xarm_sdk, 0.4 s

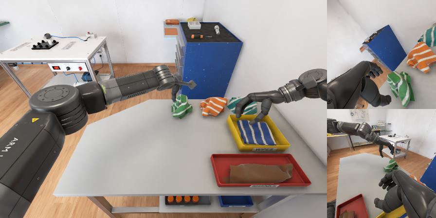R 480 -311 175, -40 44 -80, 73 69 1, 35, tips 15 22 124, 21 72 125, 4 72 126, -13 73 121, -28 74 109. L 674 -66 148, 22 -10 -97, -91 34 -24, 66, tips 15 -6 124, 21 -87 125, 4 -87 125, -13 -87 122, -28 -90 109. Base. Head 0 40. Camera 105 -3 574, 73 0 -68, 0 -100 0
right.set_servo_cartesian([479.9, -311.2, 175.3, 179.1, -36.7, 133.9])
right.set_gripper_position(313)
right.move_thumb(15.2, 21.9, 123.9)
right.move_index(21.2, 72.4, 125.3)
right.move_middle(3.8, 72.2, 125.5)
right.move_ring(-12.9, 72.5, 121.2)
right.move_little(-28.0, 74.2, 109.2)
left.set_servo_cartesian([673.8, -66.4, 148.4, -166.1, -0.9, -110.7])
left.set_gripper_position(583)
left.move_thumb(15.1, -6.2, 124.4)
left.move_index(20.9, -87.2, 125.1)
left.move_middle(3.9, -87.0, 125.4)
left.move_ring(-12.7, -87.4, 121.8)
left.move_little(-27.6, -89.5, 109.1)
base.move(0.0, 0.0, 0.0)
head.move(0.1, 39.9)

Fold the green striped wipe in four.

right.set_servo_cartesian([473.4, -287.8, 175.5, 176.0, -48.0, 124.9])
right.set_gripper_position(314)
right.move_thumb(15.3, 21.8, 123.9)
right.move_index(21.1, 72.4, 125.2)
right.move_ring(-12.9, 72.6, 121.2)
right.move_little(-27.9, 74.4, 109.2)
left.set_servo_cartesian([693.8, -97.5, 123.2, -165.3, 0.1, -110.0])
left.set_gripper_position(586)
left.move_thumb(15.2, -5.9, 124.3)
left.move_index(20.8, -87.3, 125.0)
left.move_middle(4.0, -87.1, 125.4)
left.move_ring(-12.7, -87.6, 121.8)
left.move_little(-27.5, -89.5, 109.1)
base.move(-0.1, 0.0, 0.0)
